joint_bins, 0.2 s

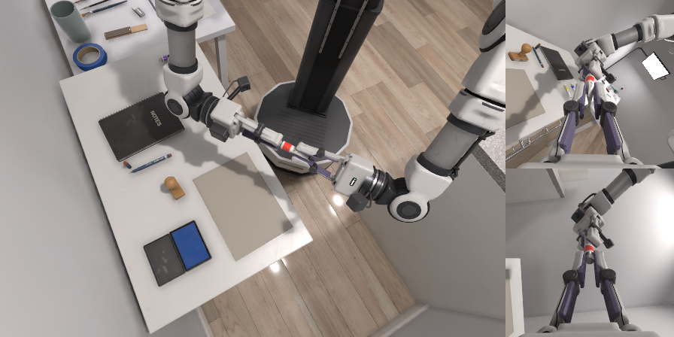R joints 105 10 86 91 -89 112, 612 -113 239, 19 98 4, 4 -5 100, 11. L joints 99 -9 62 89 -90 -94, 624 -50 240, -16 -99 -3, -65 8 75, 11. Torso joints 800. Camera 875 -103 753, -35 -6 -94, -29 96 5

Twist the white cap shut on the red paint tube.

127 128 127 128 128 206 22 127 128 127 128 128 68 26 128
